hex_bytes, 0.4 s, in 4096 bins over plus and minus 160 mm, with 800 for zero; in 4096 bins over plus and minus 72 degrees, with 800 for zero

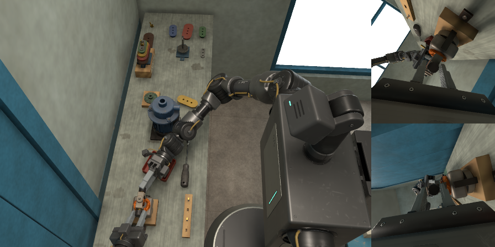R -173 1128 449, -49 1 -87, 2 100 0, 33. L -184 1128 347, 21 41 89, -94 33 7, 33. Base. Camera 1265, -1 84 55, 100 1 0

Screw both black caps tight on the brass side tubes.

7F78007FC8BB7FF67CBF27F68077FC8B27FA684BF1800800800
